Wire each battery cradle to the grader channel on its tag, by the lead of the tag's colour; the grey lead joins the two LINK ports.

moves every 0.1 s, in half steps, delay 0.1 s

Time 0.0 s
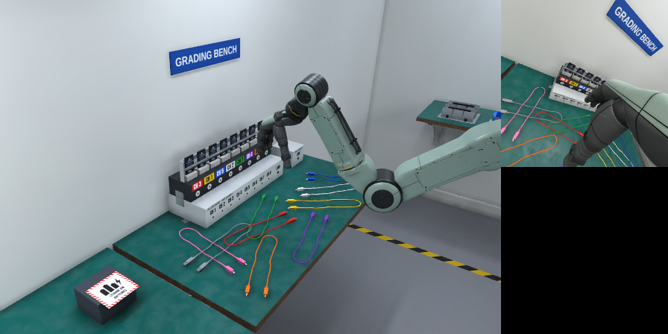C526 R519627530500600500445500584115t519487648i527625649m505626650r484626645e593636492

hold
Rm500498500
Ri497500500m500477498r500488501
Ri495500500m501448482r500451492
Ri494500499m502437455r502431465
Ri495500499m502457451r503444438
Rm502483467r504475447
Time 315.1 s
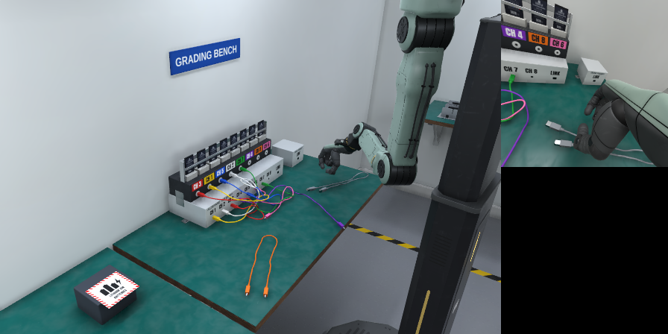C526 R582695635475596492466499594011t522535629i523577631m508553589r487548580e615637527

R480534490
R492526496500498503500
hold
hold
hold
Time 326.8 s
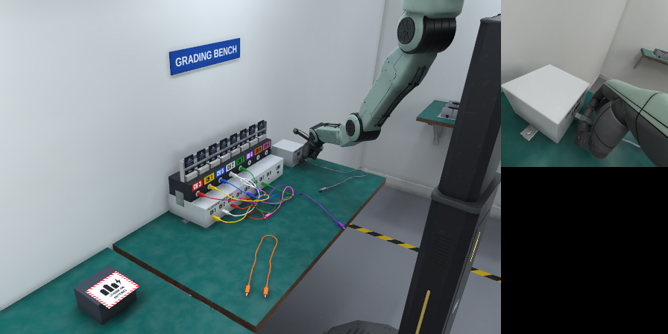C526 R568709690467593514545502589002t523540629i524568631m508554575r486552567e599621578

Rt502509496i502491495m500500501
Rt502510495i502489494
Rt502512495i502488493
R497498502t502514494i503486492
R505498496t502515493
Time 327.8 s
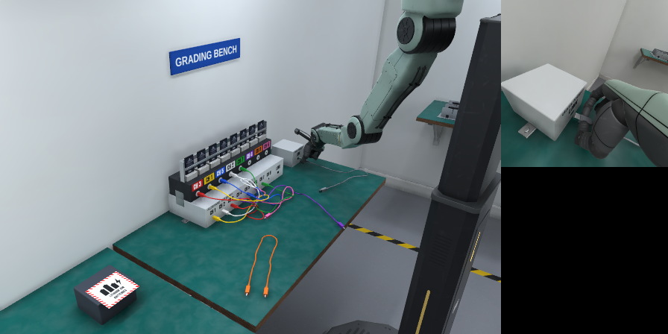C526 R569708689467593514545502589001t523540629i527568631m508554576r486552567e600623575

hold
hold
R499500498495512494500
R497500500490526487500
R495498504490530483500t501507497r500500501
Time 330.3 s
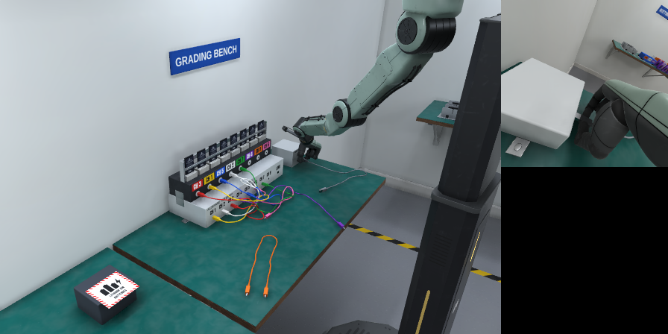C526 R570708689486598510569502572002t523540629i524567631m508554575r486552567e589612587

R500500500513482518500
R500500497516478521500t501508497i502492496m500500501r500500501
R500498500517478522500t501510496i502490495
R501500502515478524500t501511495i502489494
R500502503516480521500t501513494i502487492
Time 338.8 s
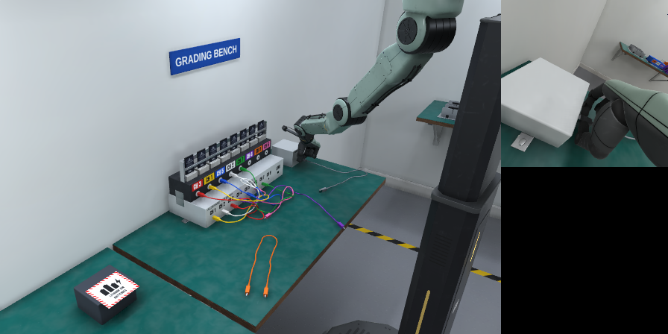C526 R568708690486599509563502577001t523540628i529567631m508554576r486552568e589612588

R496500501510500493500t503515493i500486491m500500499r500500499
R498500501498500501500t502514494i502487492
R498500504489500508500t502515493i503485491
R498498504487500510500t503518491i504483489
R500498503490500507500t503521489i504480487m500500501r500500501
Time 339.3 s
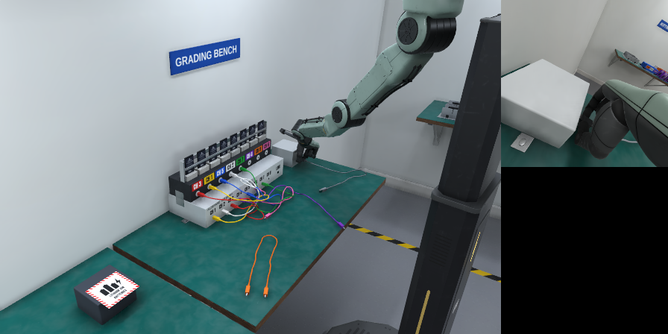C526 R568708690489599512563497577001t523540628i525567631m508554575r486552567e588612587

Rt504524486i505478484
Rt504527484i506475482
Rt504529482i506473480
hold
Rt505528483
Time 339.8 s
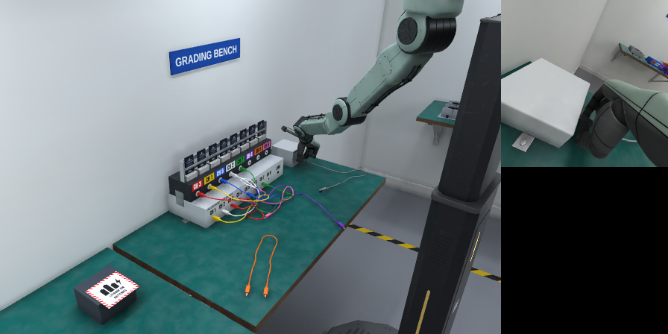C526 R568708690486599508563503577000t523542628i525567631m508554576r486552568e589611589

Rt505527484
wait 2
R502500499t504521489i505478485
Rt501507497i501492496
Rt500499500i500499500
Ri500501500
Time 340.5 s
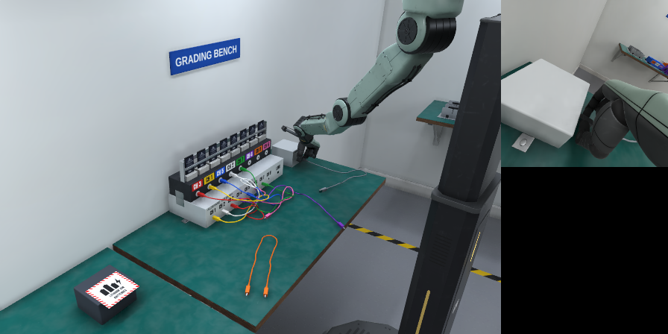C526 R568708690486599508563503577000t522541628i524568631m508554576r486552568e589611588

hold
Rt500500499i500500499
Rt500498499i500502499
Rt500494501i499507499m500499504r500498503
Rt500494501i499508499m500500507r500497507
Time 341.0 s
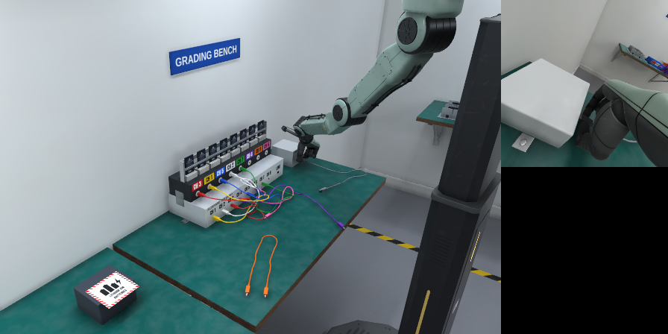C526 R568708690486599508563503577004t522539627i524570631m508554576r486552568e589611588

Rt500498501i499504500m500500507r500497508
R502500499t500501500m500500507r500499507
R506502495501500502500t500503500i500499500m500499506r500500505
R511504492504502505500m500500503r500500503
R513504490504502505500m500500502
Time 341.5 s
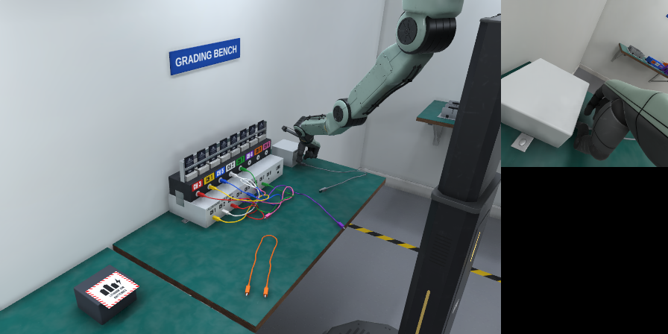C526 R568708689485599509563503577010t522535628i523577631m508553587r487549578e590612587

R511502492504502505500i500498500m500500502
R506500495t500504500i500495500
hold
Ri500495500
Rt500502500i500495500
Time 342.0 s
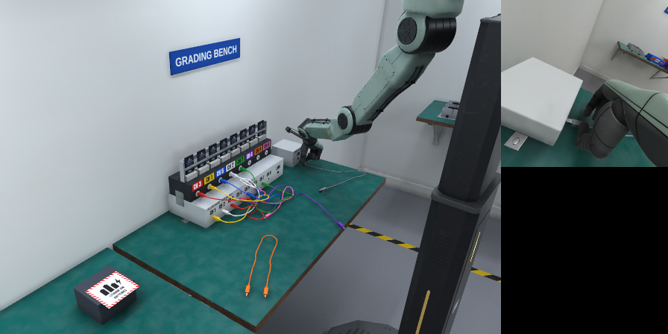C526 R571709688482598511564503577004t522539629i524573631m508552589r487548579e593617582

Ri501495500
Rt500503500i501495500
Rt500504500i501495500
Rt500504500i500496500
Rt500504500
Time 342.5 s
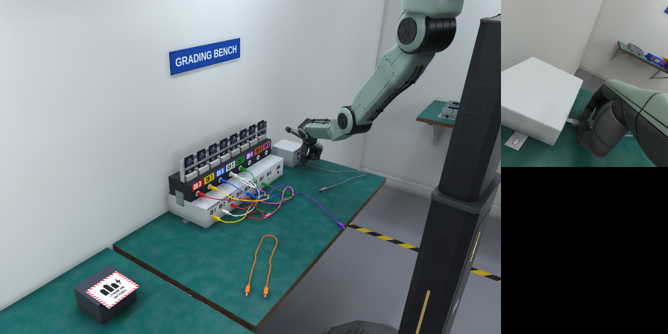C526 R571709688482598511564503577000t522543629i525565631m508552589r487548579e593617582

Rt500504500
R496500501t500504500
R491500504t500500499i500498499
R489500508t501502498i501497498m500500497r500500498
R489500508m500500496r500500497
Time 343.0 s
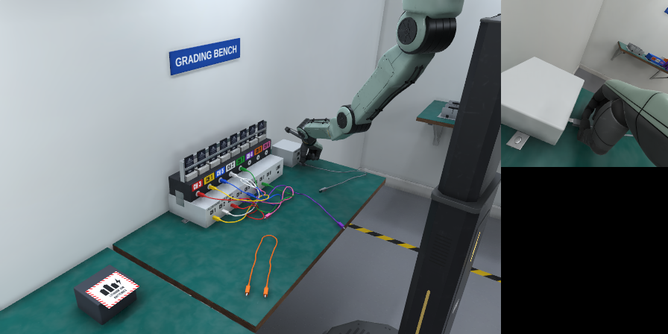C526 R570709688482598511564503577000t522547629i525563631m508552589r487548579e592616584

R490500507m500500496r500500496
R492498506m500500496
R496498501r500501497
R498498497
R498500497m500500499
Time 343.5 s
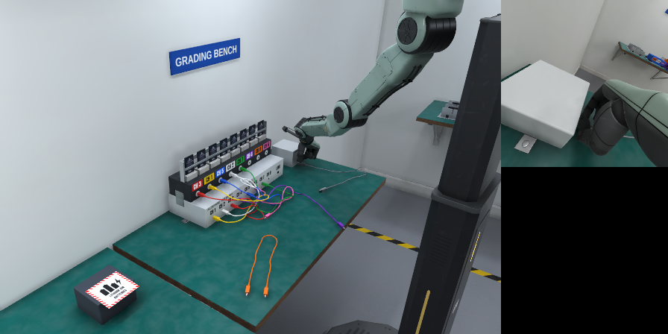C526 R567709690482598511564503577000t522547628i526562630m508553583r487549574e590613587

R498502497
R500502500
R501500502
hold
hold
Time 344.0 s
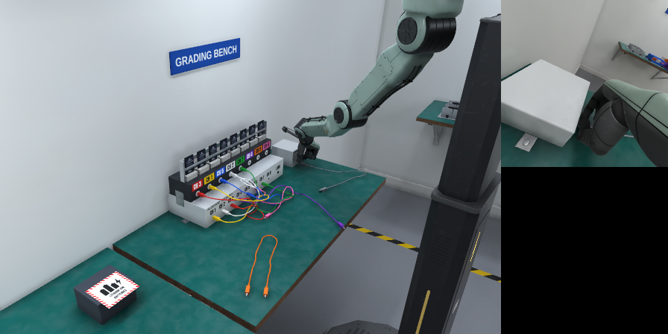C526 R567709690482598511564503577000t522547628i526562630m508553582r487550573e590613587

R500500500t500501499
hold
Rt500498500i500502500m500500502r500500501
Rt500493500i499509500m500500505r500499504
Rt500491501i498513500m500500507r500499506
Rt500492501
hold
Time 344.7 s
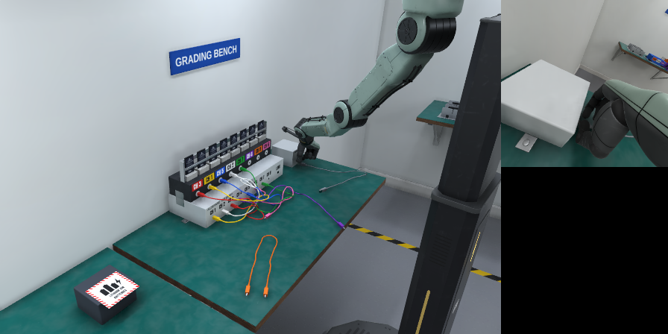C526 R567709690482598511564503577002t522541628i525571630m508552587r487549577e590613587

Rr500500501
hold
Rt500499500i500502500
R505496496t500498500
R510490493
R516484488
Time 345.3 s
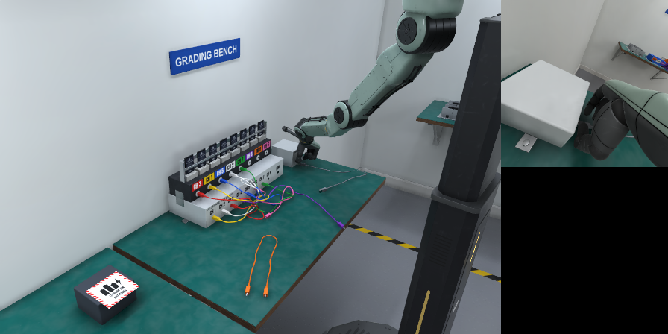C526 R567709689482598511564503577010t522536629i524577630m508553590r487548580e590614586

R524476485
R532476479502496499500
R535476474503492500500
R537480473503492500500
R535484474504494499500
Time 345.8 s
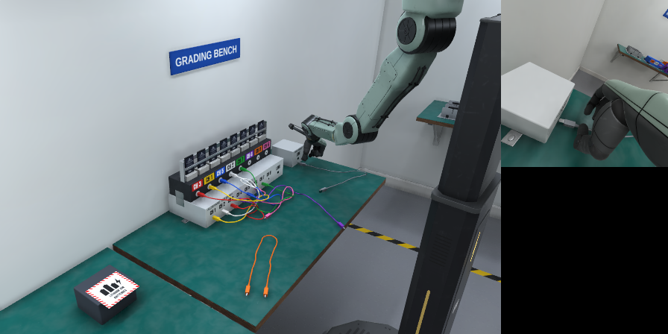C526 R574703684482598512562502578011t522535629i524577630m508553590r487548580e598623573

R530490477503496500500
R524494482502496499500
R514498492
hold
hold
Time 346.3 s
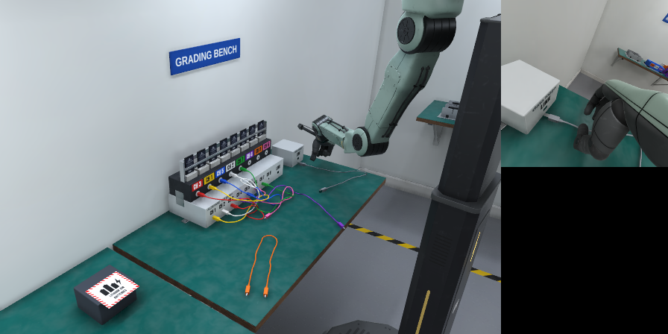C526 R582700679482597513559500581011t522535629i524577630m508553590r487548580e603629564

hold
R486506511500496500500t500502500i500498500
R468514524500490500500t500505500i500495500
R453520535499484498500
R448524541499482498500i500495500
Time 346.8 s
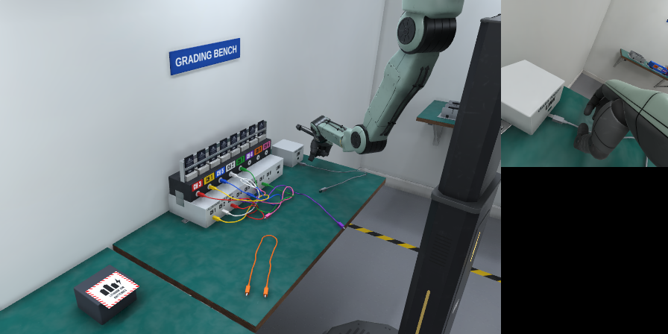C526 R578702682482597513556500583008t522537629i524575630m508553590r487548580e601627567

R458524534500484500500i501495500
R472524523500490500500t500501500i501495500
R486522511500496500500t500503500i501495500
R494518502t500504500i500495500
R499514498t500504500i500495500
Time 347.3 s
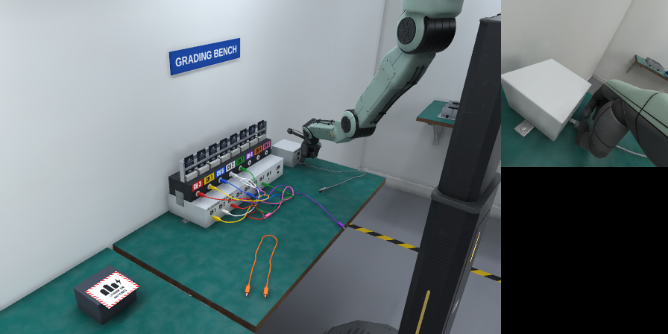C526 R569708689481598509545500589000t522541629i525567631m508553590r487548580e595619581

R500508500t500504500
R501506502t500505500
R500508500t500505500
R498504494t500502500
R496502488t501503498i501496498m500500499r500500499
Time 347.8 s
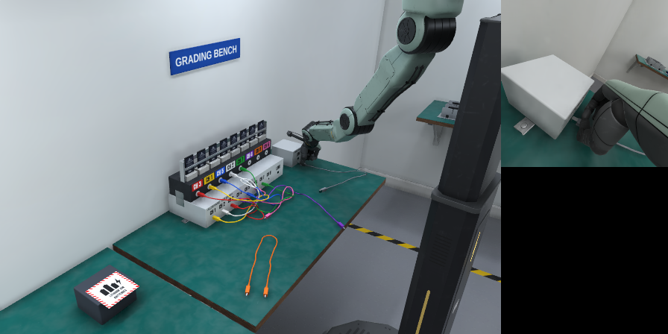C526 R568711690481598510545500589000t522547629i525563631m508553590r487548580e595617583

R495502486t500503497i501494497m500499496r500500496
R493502488t500504497
R493504488t501503498i501496498m500500496r500500496
R493504488t501507496i501493496m500500496r500500497
R495508486t502512494i502489493m500500496r500500497
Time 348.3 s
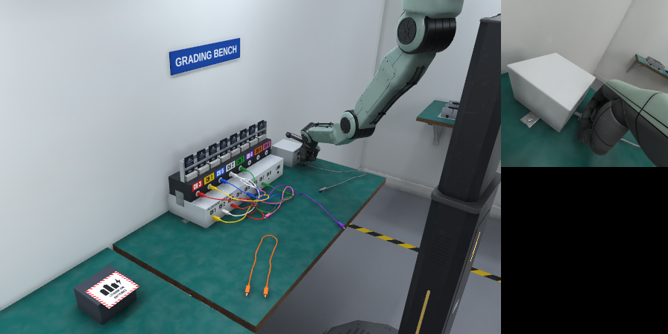C526 R567711686481598510545500589000t522547628i525562630m508552585r487549575e595620579

R494508489t502513493i503488493m500500496r500501497
R498496497t502514493i502488493m500500496r500501497
R503486500t502513493r500500497
R510480500501500502500t501507495i501495496m500500501r500499501
R519482496502502503500t500495500i499508500m500500507r500499506
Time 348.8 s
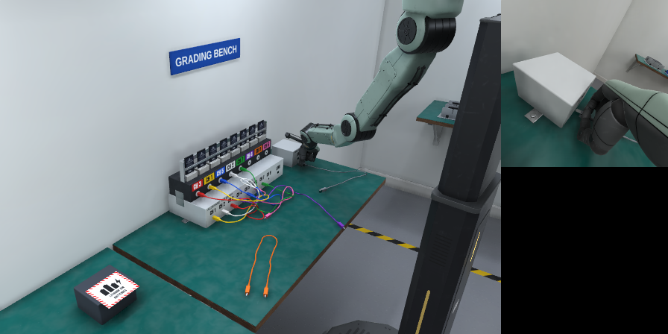C526 R566710685481598510546500589000t522548628i526561630m508552579r487549570e595621576

R525482494504506505500t500487500i498517501m500499509r500500508
R528482491505506504500t500486501i498516501m500500506r500500507
R524484492504504502500t500491501m499501504
R518488494502504503500i499503500
R510494497
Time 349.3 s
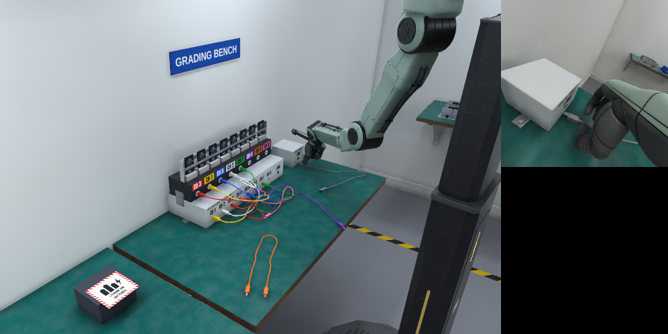C526 R573705683479597514549498587011t522535628i524578630m508552588r487548580e600626569

hold
Rt500501500
Ri500499500
R498500501
R491504512498498497500t500504500i500496500
R482508523496496495500
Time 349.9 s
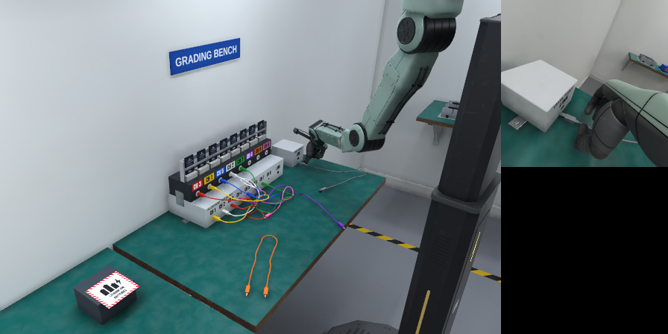C526 R573705683478597514550499587011t522535629i523578630m507552589r487548580e601627568

R477512530495496494500i500496500
R480516527494496495500t500502500i500496500
R488518517i500496500
R496518505t500502500i501496500
R499512498t500502500i501496500
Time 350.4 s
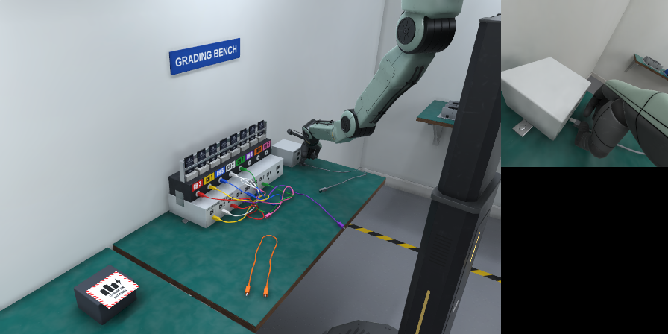C526 R569709689482598509547500588003t522540629i524572631m508552589r487548580e596619580

R500506500t500503500i501496500
R500508500t500504500i500496500
R500510500t500504500i500496500
R500508500t500504500i500496500
Ri500496500
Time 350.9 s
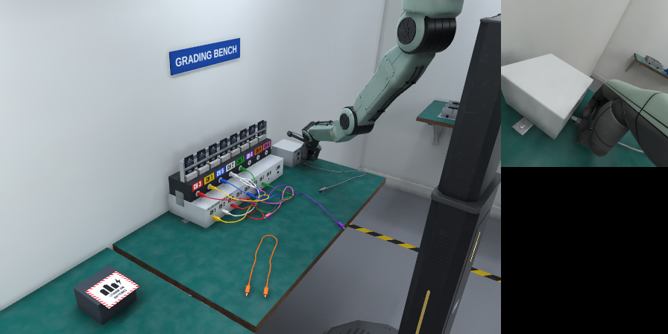C526 R569711689481598510547500588000t523545628i525566631m507552590r487548580e595617582

Rt500502501i500500499
Rt499502501i500500499
R500506497t499502501
Rt500499500i501497499
Rt501504497i502492496m500500497r500500497
Rt501509495i502487493m500500496r500500496
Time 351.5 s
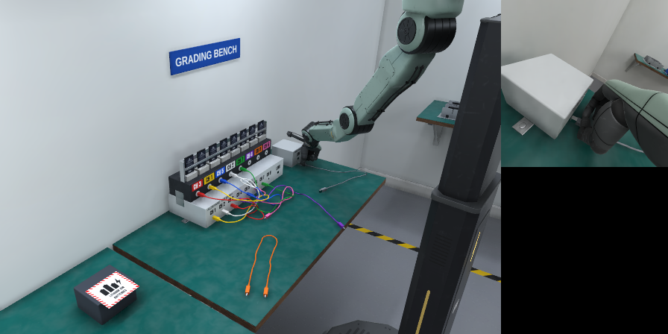C526 R569711689481598510547500588000t523549627i525566631m508552590r487548580e595617583

R500504493t501511494i502487492m501500496
R496504488m501500496r500500496
R496504485m500500496
R496504485t502511495i502488493m500500496r500500497
R496506485m500500496r500501497
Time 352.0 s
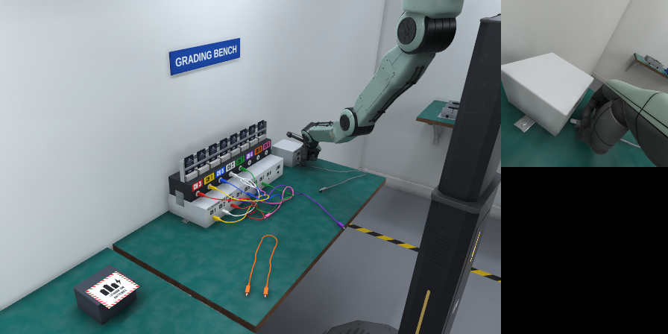C526 R568712688481598510547500588000t523550626i526563630m508553583r487548574e595618581

R496508485m500500496r500501497
R498510484m500500497r500501497
R498512484i503487493m500501497r500501497
R499512486r500501498
Rr500502498
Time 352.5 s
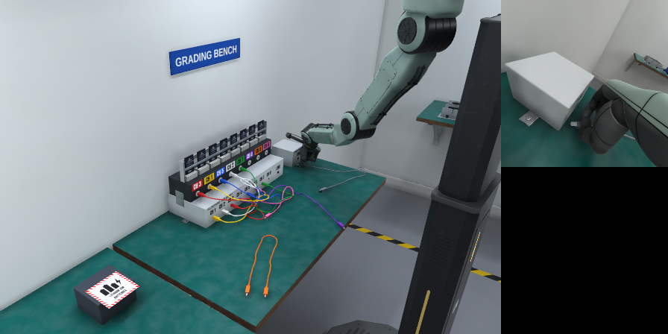C526 R567712686481598510547500588000t522550627i525563630m508553577r487550569e595620578

Rt502511494
hold
hold
R501502494
R500494497499498498500
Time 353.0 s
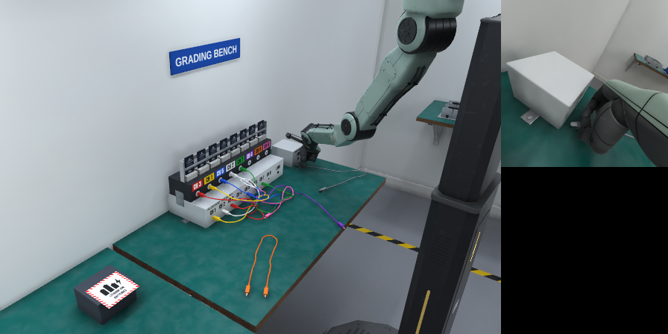C526 R567712685481598510547500588000t522550627i525563630m508554576r487552567e595620578

R503486500500494500500t501505497i501494496m500500502r500499503
R506482501501490502500t500493501i499506499m500499509r500497507
R510482497501482502500t500486502i498514500m500499507r500499508
R515484496501478502500t500486503i498514501m500499509r500499507
R516488495501480502500t500491501m500500506r500499506
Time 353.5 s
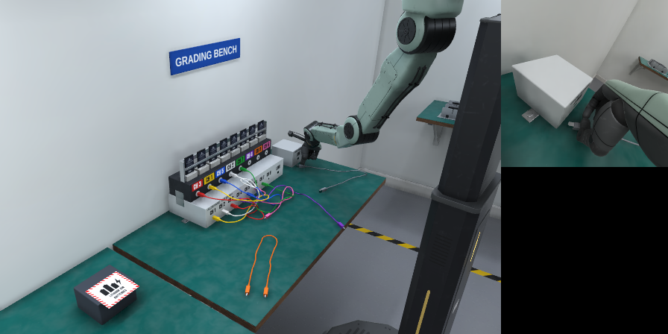C526 R568708685481598508539500592000t522544628i524569629m508553583r487549574e598623574

R515492496501482502500
R512494496501486502500
R510494497500490500500
hold
hold
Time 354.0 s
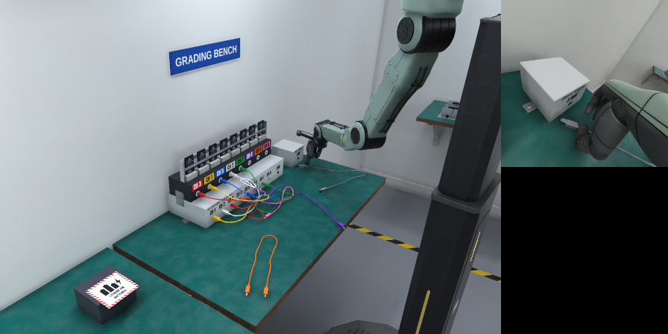C526 R572706683479598506524500597011t522535629i523578631m508552589r487548580e603626570

hold
R496502505501506502500
R493504510500510503500
R490506513498516501500
R488508514500520500500
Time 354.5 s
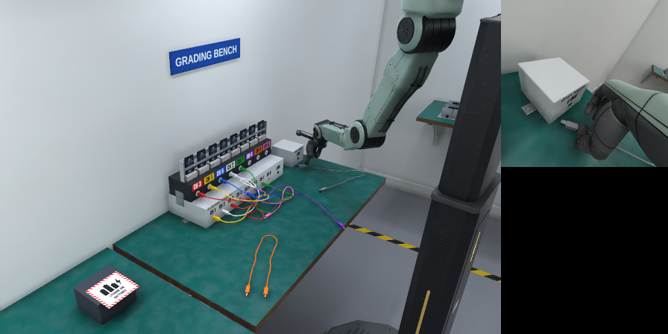C526 R572706685478597506528500596011t522535629i523578631m508552589r487548580e602625572

R488508514500516500500
R491510512500512500500
R495514506500508500500
R498518501
R498516501
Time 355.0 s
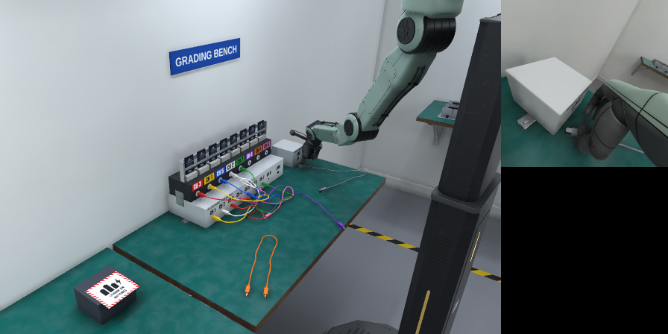C526 R569709688479597509541501591011t522535629i523578631m508552589r487548580e598621578

R500514500
R500508497
R501506492
R500506487
R499506486t499498502
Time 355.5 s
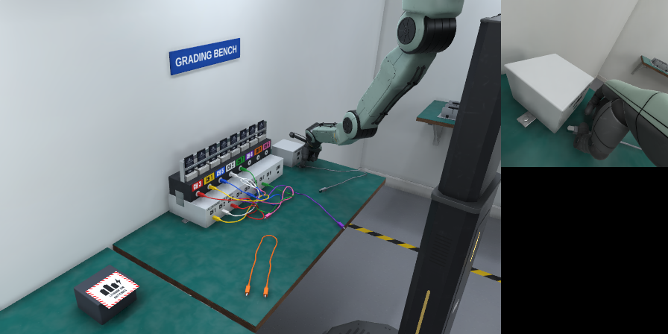C526 R569711688479597509541500591010t523536628i523578631m508552589r487548580e597620579

R499508486t499497502
R499508486
R499510486t499496502
R500512487t499495503
R500510490
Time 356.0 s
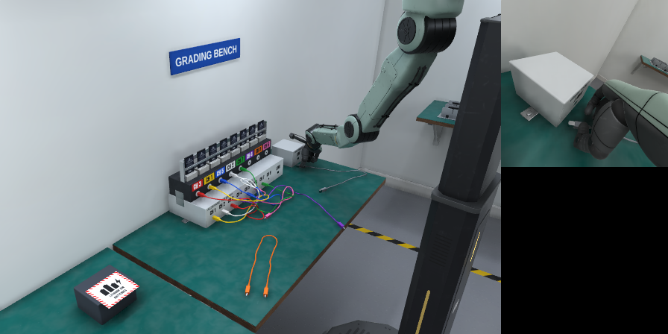C526 R568712685479597509541500591009t523537627i523578631m508552589r487548580e598622576

Rt498495504
Rt499496503
hold
Rt500501500
Rt500502499
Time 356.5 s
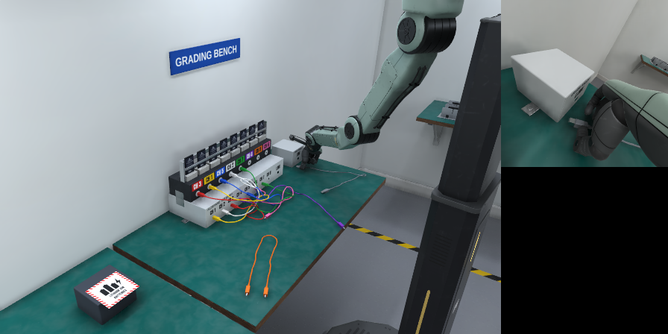C526 R568713684479597509541501591015t521531631i523578631m508552589r487548580e598623575

Rt501503499
Rt501502499
Rt501502499
Rt500501499
hold
